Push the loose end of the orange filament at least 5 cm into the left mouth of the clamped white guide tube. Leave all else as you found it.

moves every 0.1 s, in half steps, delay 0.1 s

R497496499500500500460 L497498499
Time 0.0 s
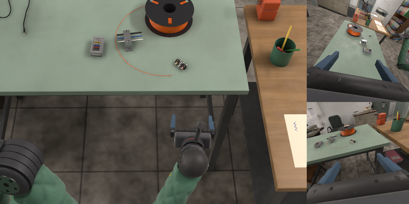C557 R536818440505537593600496496110e478899340 L383787568589545492497488401110e245838525

R498496504498504501460
R500496514496508505460 L498496497
R502496525492514510460
R501496535490520514460
R500496543488524518472
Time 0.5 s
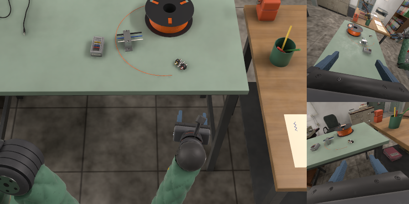C557 R536818446512542590599503485047e482896340 L383787568589545492498488401110e245838525

R499496546486526519500
R498494549486528519500
R496494548486528519500
R493494548484528520500
R491494549484526520500
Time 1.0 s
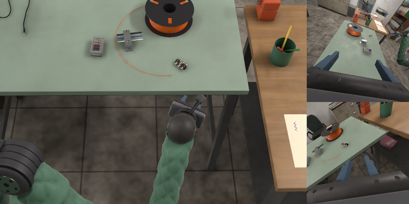C557 R536818460524558578590517459040e497885344 L383787568589545492497488401110e245838525

R490496547486526519500
R487496546486528519500
R485494546486526519500
R483494547486526519500
R480494546486526519500e566416531
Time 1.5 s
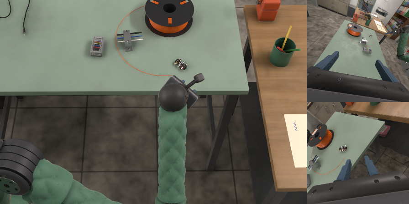C557 R533818473530573562572525435040e513869353 L383787568589545492497488401110e245838525

R478496543486526519500e569390517
R476496540486526519500e564386518
R472498542484526520500e562380522
R470500541484528520500e560364523
R469500540486526519500e554356520
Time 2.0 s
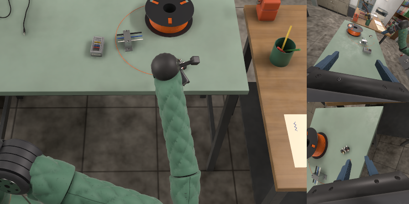C557 R527819486530586542548525416040e530837358 L383787568589545492498488401110e245838525

R466502536486526519500
R464504533487526520500
R468504528488522518500
R474506522491518515500
R477506515493516514500
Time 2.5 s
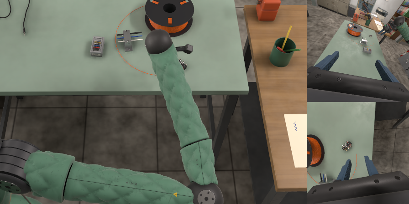C557 R519821495523594525524519405040e539799363 L383787568589545492497488401110e245838525

R475510514491518515500e493306519
R469514518489522517500e485322543
R465524520489524519500e481354558
R467534519487526520500e483398566
R474536512487526520500e487436561
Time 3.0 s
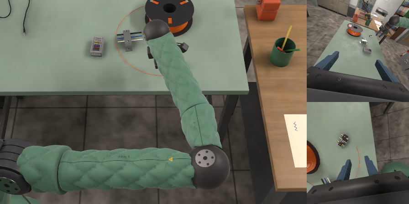C557 R512828500512599510500510400040e536760372 L383787568589545492497488401110e245838525

R483536507488522518500e492462553
R489528502492516513500e494476542
R493520497493512512500
R496512498495510508500
hold
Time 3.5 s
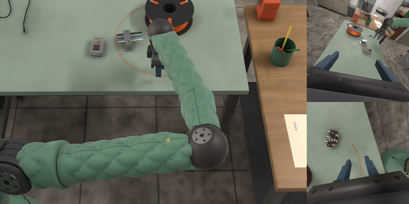C557 R509836501500600500483500401040e535755379 L383787568589545492497488401110e245838525

hold
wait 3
R498496497
R497494495
hold
R498494497
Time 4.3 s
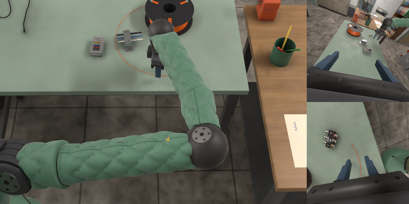C557 R509836501500600500483500401040e535755379 L383787568589545492497488401110e245838525

hold
hold
R489508498500500500476
R480518499
R478520500
R481518500501500502500
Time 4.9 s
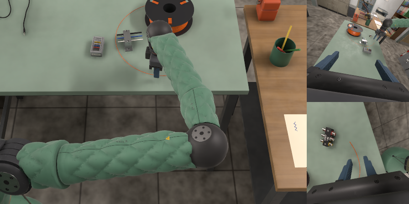C557 R506839501500600500483500401016e535754381 L383787568589545492497488401110e245838525

R487514499
R493512497
R499506498
R499502498
R499504498
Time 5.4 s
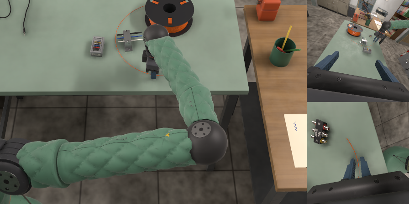C557 R504843501499600500483500401016e535755382 L383787568589545492497488401110e245838525

hold
R499506498
hold
hold
R499502498500500500492
R499498498
